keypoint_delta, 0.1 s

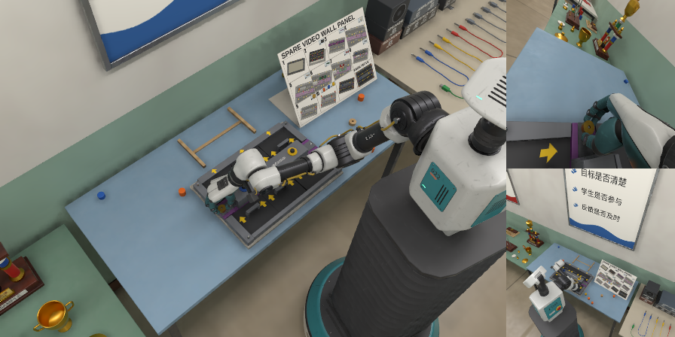R -110 1312 750, 1 100 -1, -98 1 -22, 18, tips 14 30 124, 24 62 125, 6 63 125, -10 41 58, -21 40 53. Base. Camera 1367, -1 82 57, 100 1 0

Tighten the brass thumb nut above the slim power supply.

R499500498485499489515499518t504525491i498488496m500486494r500500499l500500499 B500500500
